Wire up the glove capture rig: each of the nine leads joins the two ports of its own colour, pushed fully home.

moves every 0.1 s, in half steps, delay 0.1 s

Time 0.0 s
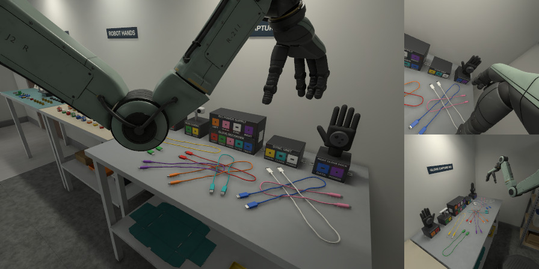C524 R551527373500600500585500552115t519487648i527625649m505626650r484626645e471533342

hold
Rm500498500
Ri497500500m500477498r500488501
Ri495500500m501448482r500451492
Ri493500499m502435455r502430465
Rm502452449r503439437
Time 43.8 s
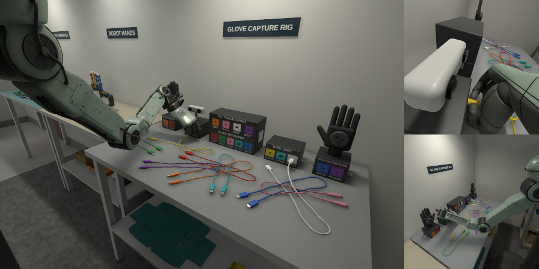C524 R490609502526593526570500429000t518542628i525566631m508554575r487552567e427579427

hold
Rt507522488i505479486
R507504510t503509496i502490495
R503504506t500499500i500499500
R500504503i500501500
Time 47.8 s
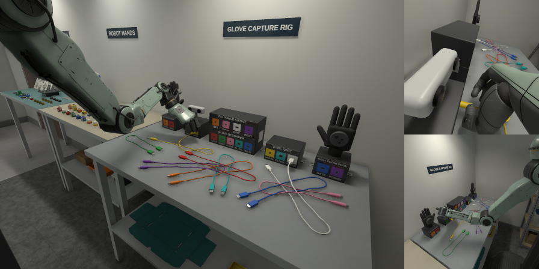C524 R488604500526593525570500429009t522537629i524576631m508553589r487548579e425560422

hold
R501498499500498500500
R509494486500490500500
R516488470500480500500
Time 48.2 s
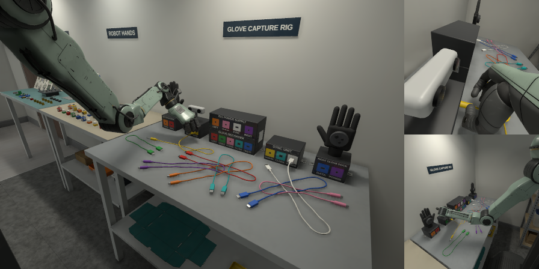C524 R488604500526593526570500429009t522537629i524576631m508553589r487548579e425560421

R524482455500470500500
R528480445499462501500
R533480438499458501500
R538480431499452501500
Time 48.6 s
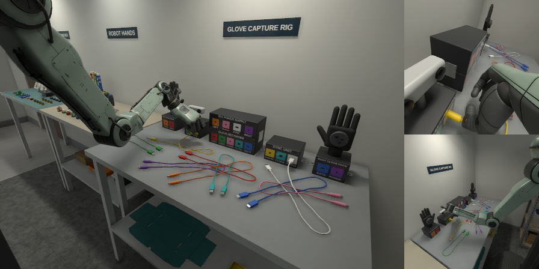C524 R492601491519593530584500446009t522537629i524576631m508553589r487548579e425568408

R541478426497448500500
R541480423499448499500
R541486426499448499500
R539490427497450500500
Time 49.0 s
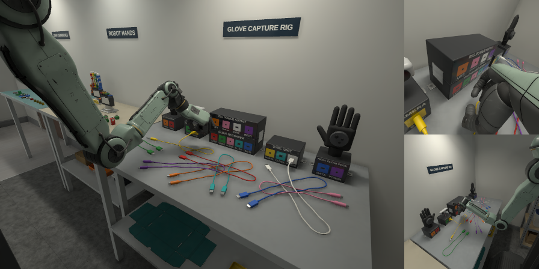C524 R501596475506594534598500482009t522537629i524576631m508553589r487548579e425576389

R539492430497450500500
R538494431499450499500
R539498430497450497500
R538500431497450497500
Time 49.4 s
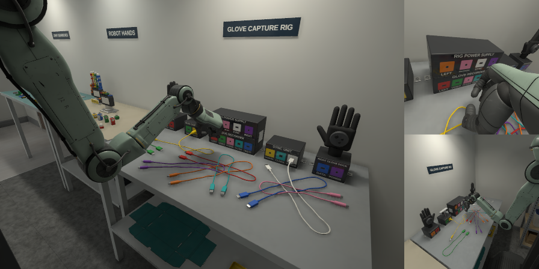C524 R509594459493594532598500520009t522537629i524576631m508553589r487548579e426578378

R538500431497450500500
R539500430497450500500
R541500429497448497500
R542500424497446497500
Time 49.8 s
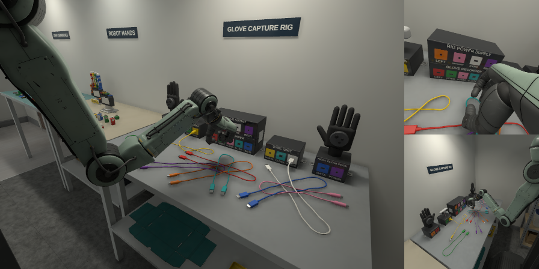C524 R517594443483595526583500556009t522537629i524576631m508553589r487548579e434577374

R544502420499442499500
R546502416499438499500
R547506418497438497500
R545512419497440497500
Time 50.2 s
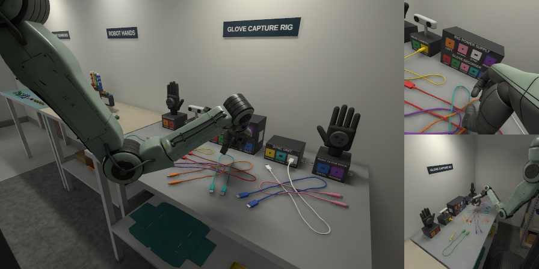C524 R526595425476596516551498586009t522537629i524576631m508553589r487548579e450572370

R544514420497442497500
R539516427499448496500
R535520437500452497500
R533522441499456499500
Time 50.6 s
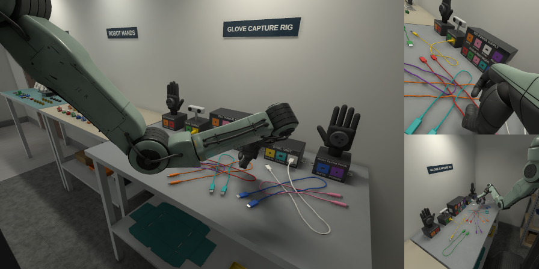C524 R536598407474596505510498600009t522537629i524576631m508553589r487548579e469561366

R530522444497460497500
R525524450497464497500
R524526457500468497500
R516522470500476497500
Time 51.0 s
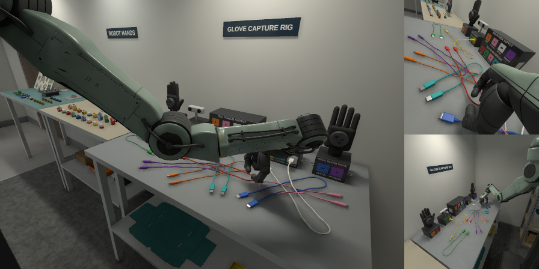C524 R542603394475597496479498598009t522537629i524576631m508553589r487548579e482549364

R507516483499488499500
R502510496499496499500
hold
hold
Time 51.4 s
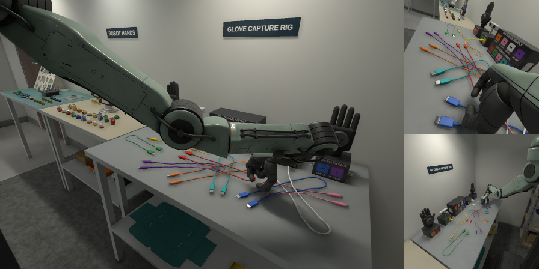C524 R544607390476597494467498594009t522537629i524576631m508553589r487548579e488543363

hold
R499510499t500496500i499503500
R499522499i499504500
R497530500
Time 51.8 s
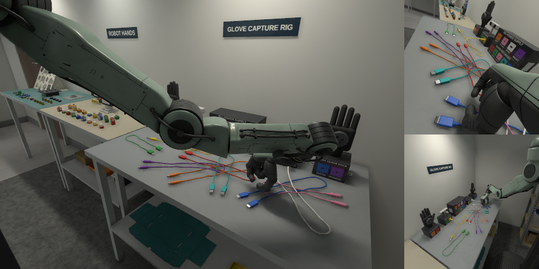C524 R544608390476597494467498595009t522536629i524577631m508553589r487548579e488543364

R497530500
R497528500
R499522499
R493514498
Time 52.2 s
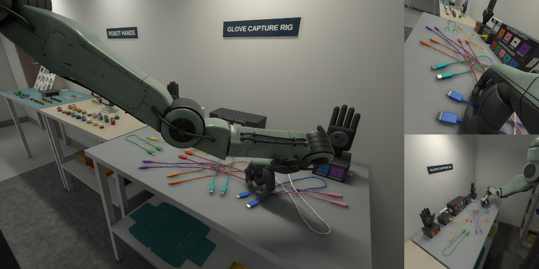C524 R544614390476597494467498595014t522533629i523580631m508553589r487548579e489542364

R488508495
R481506493
R479502492
R476500492
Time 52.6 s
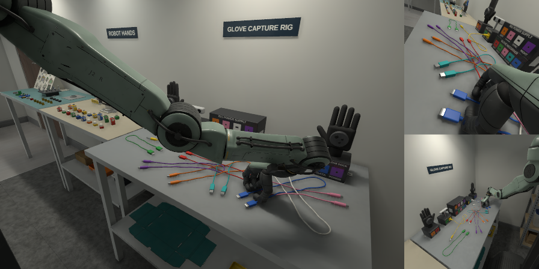C524 R541617389477597494467498595014t522533629i523580631m508553589r487548579e486545363

R478502493
R482502495
R488502495t501499500
hold
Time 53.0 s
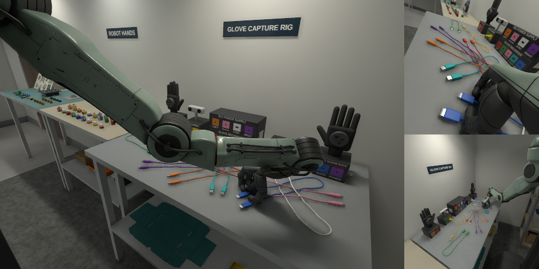C524 R537617387477597494467498594014t522533629i523580631m508553589r487548579e480551362

hold
hold
R496502498
R495502497500500500500
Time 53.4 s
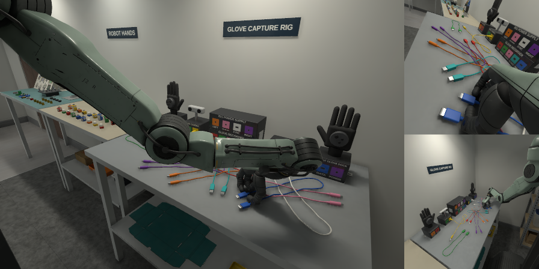C524 R536617387477597493467498594015t522533628i523580631m508553589r487548579e479552362

R495502497
R495502497
R496502498
Rt501499501i500500499
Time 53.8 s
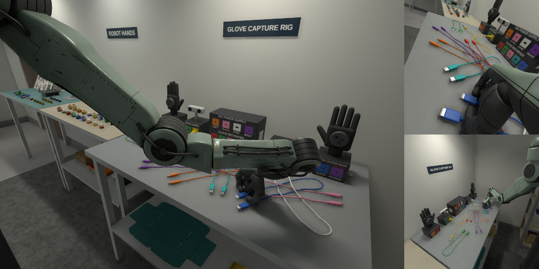C524 R535617386477597493467499594015t522533628i523580631m508553589r487548579e478553362

hold
Rt502499501
Rt501501501i500499501
Rt500505501i500496501
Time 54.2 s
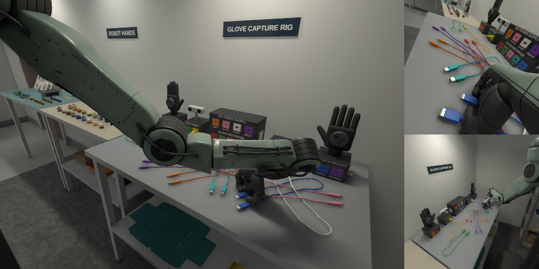C524 R535617386477597493467499594015t522533628i523580630m508553589r487548579e478553362

Rt500505500
Ri501495500
Ri501495500
Ri501495500
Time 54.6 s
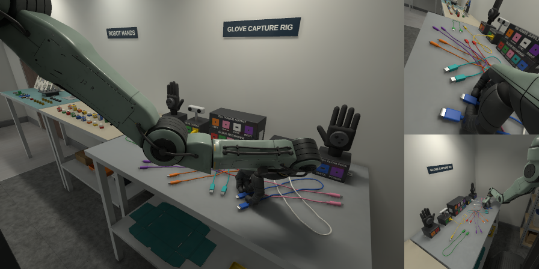C524 R535617386477597493467499594009t522536629i524575631m508553589r487548579e478553362

Rt500502500i500495500
Rt500503500i500495500
Rt500499500i500499499
Rt500504498i501494497m500500499r500500499
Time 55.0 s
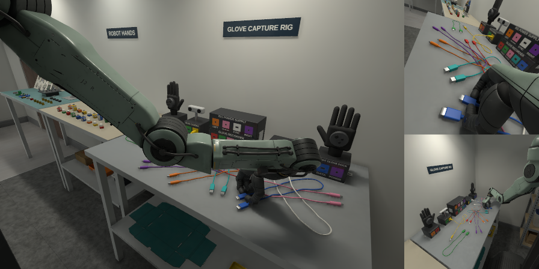C524 R535617386477597493467499594005t522538629i524570631m508553589r487548579e478553362

Rt501510496i502490494m500500496r500500496
Rt502514494i503487493
Rt501511496i502489495m500500496r500500496
Rt501507498i501493497m500500496r500500497
